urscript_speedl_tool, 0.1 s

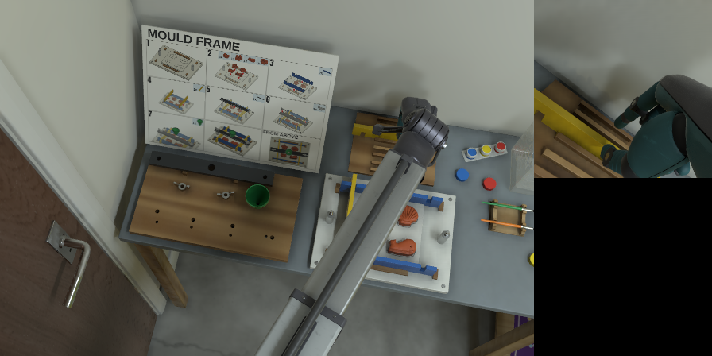R 305 1263 678, -1 100 0, 19 0 98, 2, tips 21 34 122, 21 73 124, 5 29 74, -8 27 70, -17 29 63. Base. Camera 1318, 0 92 40, 100 1 0

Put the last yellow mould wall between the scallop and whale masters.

speedl(in_tool([-0.005, -0.005, 0.000, 0.00, 0.00, 0.00]), a=5)
rq_move(249)
set_thumb([0.000, 0.000, 0.000])
set_index([0.000, 0.000, 0.000])
set_middle([0.000, 0.000, 0.000])
set_ring([0.000, 0.000, 0.000])
set_little([0.000, 0.000, 0.000])
set_base([0.000, 0.000, 0.00])
